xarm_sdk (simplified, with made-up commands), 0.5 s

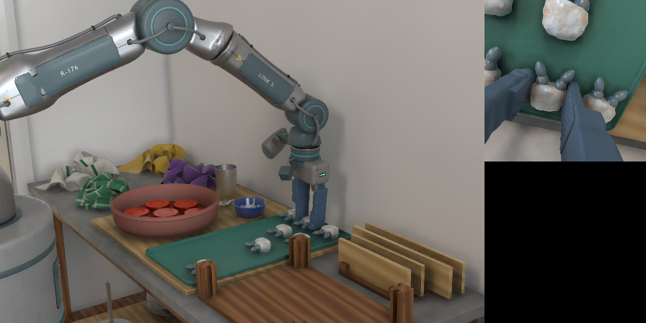R 723 60 30, -1 6 -100, -22 97 6, 36. Base. Camera 49 -1374 622, 33 90 -28, 93 -36 -4
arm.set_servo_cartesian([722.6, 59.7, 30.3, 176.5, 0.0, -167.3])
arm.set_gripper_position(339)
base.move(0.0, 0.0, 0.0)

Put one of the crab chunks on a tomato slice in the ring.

arm.set_servo_cartesian([712.6, 66.8, 81.6, 176.5, 0.0, -169.7])
arm.set_gripper_position(330)
base.move(0.0, 0.2, 0.0)
